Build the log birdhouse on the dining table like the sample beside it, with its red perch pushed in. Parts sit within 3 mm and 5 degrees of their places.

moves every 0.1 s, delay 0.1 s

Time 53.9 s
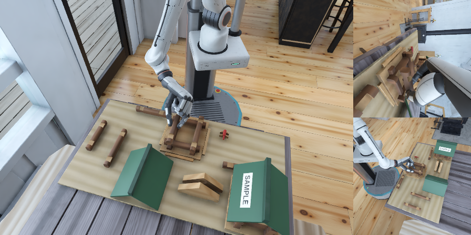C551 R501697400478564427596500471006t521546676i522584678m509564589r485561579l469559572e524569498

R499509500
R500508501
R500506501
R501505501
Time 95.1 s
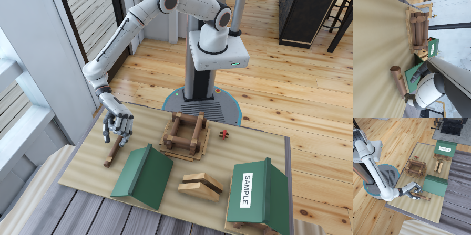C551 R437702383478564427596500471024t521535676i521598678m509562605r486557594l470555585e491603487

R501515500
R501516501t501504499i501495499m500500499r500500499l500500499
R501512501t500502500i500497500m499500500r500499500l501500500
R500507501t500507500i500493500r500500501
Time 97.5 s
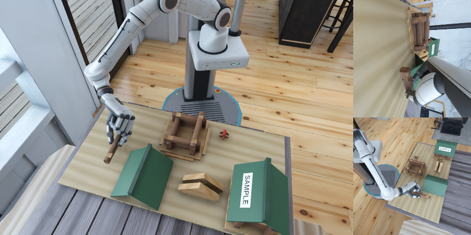C551 R440702384478564427596500471006t521547676i522585678m509564589r486560580l469559572e493600487

R535468511500500500500
R537474512
R540475513
R542479514
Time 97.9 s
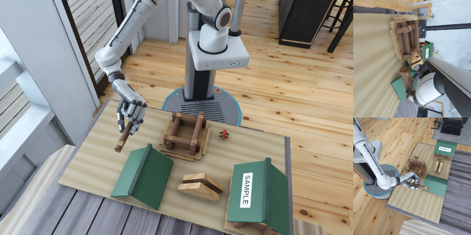C551 R454687388477564427595500470006t521547676i522585678m510564589r486561580l469559572e505583493

R545481514
R547485514
R549488515
R549494516
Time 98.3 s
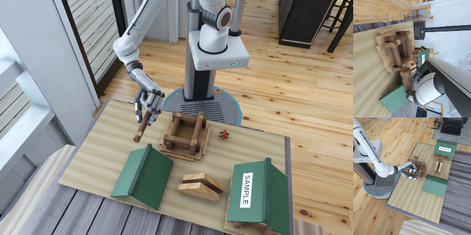C551 R473679393476564427595500470006t521547676i522585678m510564589r486561580l469559572e518571500

R549501516
R545514514
R539526512
R525529508
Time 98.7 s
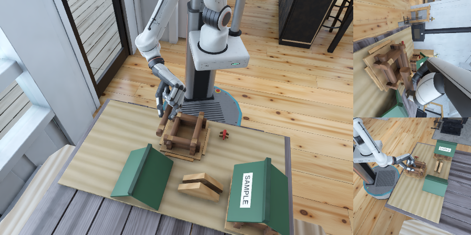C551 R494680398476564427595501470006t521547676i522585678m510564589r486561580l469559572e529564506

R510522504
R502512502
hold
hold
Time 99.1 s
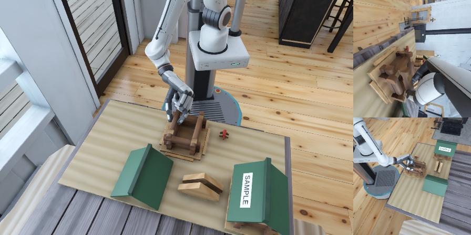C551 R501690400477564427595500470006t521547676i522585678m510564589r486561580l469559572e528565503

hold
R499503500500500499500
R498506499500500497500
R498507500
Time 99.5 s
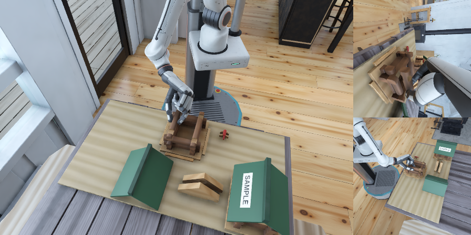C551 R501691400478564427595499470006t521547676i522585678m510564589r486561580l469559572e527566502

R499506500
R500505500
R500505500
R500505501
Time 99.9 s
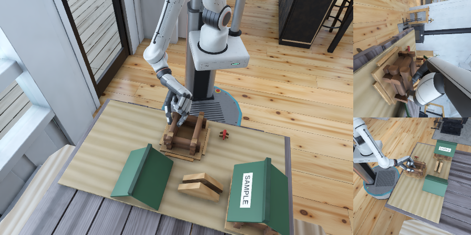C551 R500694400479565427595497470006t521547676i522585678m510564589r486561580l469559572e525568500

R501503501
R501501501
hold
hold
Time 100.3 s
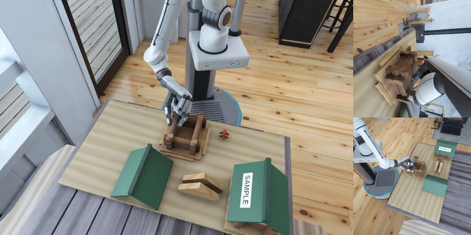C551 R500696400479565427595497470006t521547676i522585678m510564589r486561580l469559572e524568499

R500499501501500500500t502510497i502490497
R500499500t500503499i500497499
Rt500499500i500501500
R501498501499500500500t500499500
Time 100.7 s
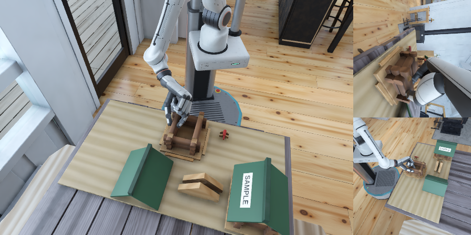C551 R500696400479565427595498470007t522546676i523585678m510564589r486561580l469559572e524568499

Rt500498500i500502500
Rt500498500i500502500
Rt500494500i499507500m500499502r500499502l500499502
Rt500491500i499510500m500501505r500496504l501497504
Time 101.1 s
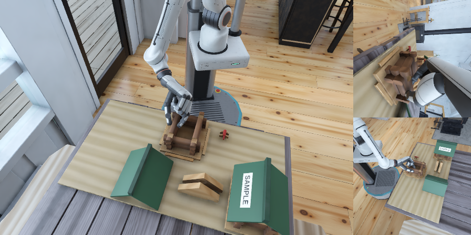C551 R500695400479565427595497470011t521544676i522588678m510564589r486561580l469559572e524568499

Rm500499507r500498508l501497508
Rm499498511r500499506l500499505
R500500500r500500504l500500503
Rm499501505r500500503l501500502
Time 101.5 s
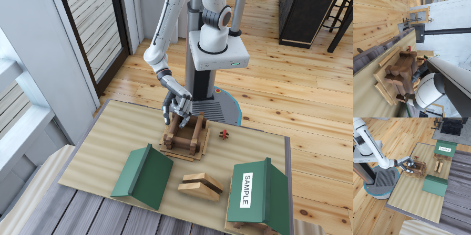C551 R500695400479565427595497470023t521536676i521597678m510564595r486558586l469556579e524568499

Rm500500503r500500503l501500502
Rm500500503r500500503l501500502
Rr500500503l500500503
Rm500500502r500500503
